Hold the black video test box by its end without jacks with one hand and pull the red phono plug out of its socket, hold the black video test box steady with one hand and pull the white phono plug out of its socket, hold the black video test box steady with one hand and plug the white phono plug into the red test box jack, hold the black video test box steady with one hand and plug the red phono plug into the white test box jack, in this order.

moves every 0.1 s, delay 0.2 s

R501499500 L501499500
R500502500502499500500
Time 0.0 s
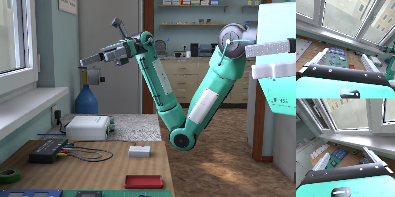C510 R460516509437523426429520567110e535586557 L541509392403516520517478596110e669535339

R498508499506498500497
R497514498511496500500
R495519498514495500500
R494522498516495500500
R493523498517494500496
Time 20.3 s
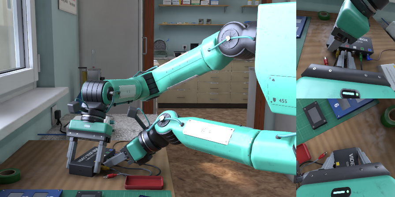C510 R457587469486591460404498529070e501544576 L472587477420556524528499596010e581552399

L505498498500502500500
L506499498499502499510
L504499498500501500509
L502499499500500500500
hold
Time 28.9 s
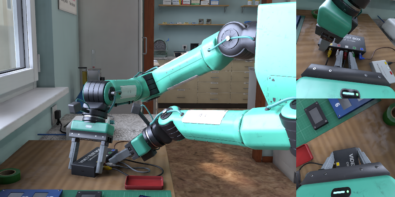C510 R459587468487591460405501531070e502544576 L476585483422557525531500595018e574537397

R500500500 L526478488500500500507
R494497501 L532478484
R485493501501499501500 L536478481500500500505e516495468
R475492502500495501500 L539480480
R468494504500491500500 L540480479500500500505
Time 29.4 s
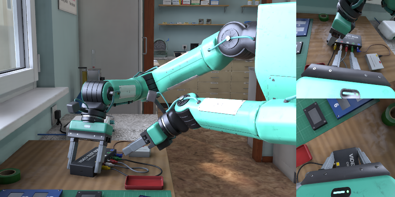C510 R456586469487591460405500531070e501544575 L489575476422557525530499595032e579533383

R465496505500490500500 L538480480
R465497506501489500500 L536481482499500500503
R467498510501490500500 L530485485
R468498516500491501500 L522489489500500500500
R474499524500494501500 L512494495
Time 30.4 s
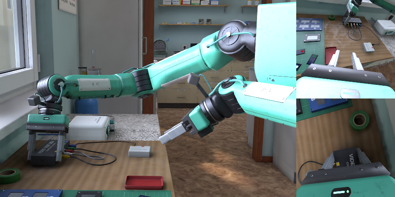C510 R426586486498590457400500505070e496540573 L510564465422557525530500595040e590527367

R499503508 L502499499
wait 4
R501500501
L501500501
hold
hold
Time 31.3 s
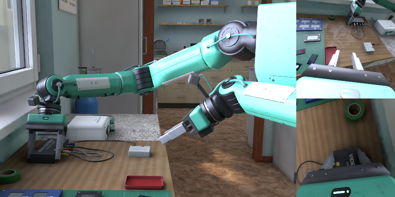C510 R425587491498591458400500505070e497538575 L510564465422557525530500595040e590527366

hold
R501498500501500500500
hold
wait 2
R502499500500500501512
hold
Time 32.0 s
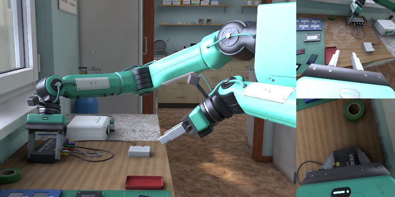C510 R425587491499591458400501505070e497538575 L510564465422557525530500595040e590528367

R502499501500500500500
R501498501
hold
R501494502500500501500
R502487506
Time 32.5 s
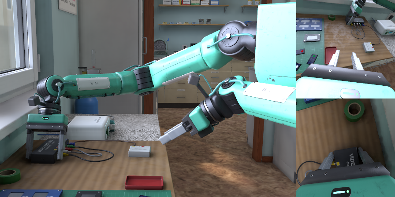C510 R425587491498591458400501505082e497538575 L510564465422557525530500595040e590528367

R504479509
R506474510
R515470509
R526467508500500500504e508471523
R532468508500499500500e513484522
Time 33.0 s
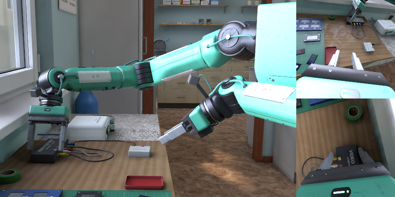C510 R426578495497591458400500505082e498530581 L510564465422557525530500595040e590528367

R532471512e517504517
R531474516499500499503e521519514 L501499500
R531473517e522522512
R528475516500500500500
R522481513
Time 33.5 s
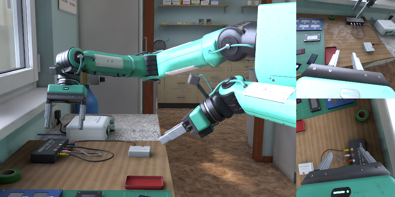C510 R442563501497590457400500505089e508531591 L510564465422557525530500595040e590527367

R515488508
R508494504
hold
hold
hold
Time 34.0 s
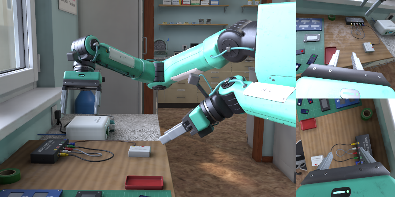C510 R449556505497591458400499505089e512535592 L510564465422557525530500595040e590527367

hold
hold
hold
hold
hold
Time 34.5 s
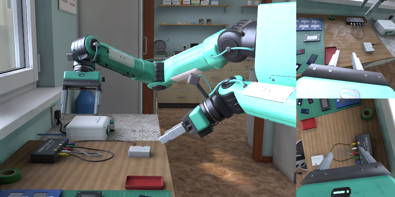C510 R449556505497591458400499505089e512535592 L510564465422557525530500595040e590527367

hold
hold
hold
hold
hold
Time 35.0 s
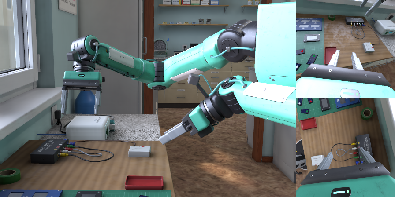C510 R449556505497591458400499505089e512535592 L510564465422557525530500595040e590527367

done
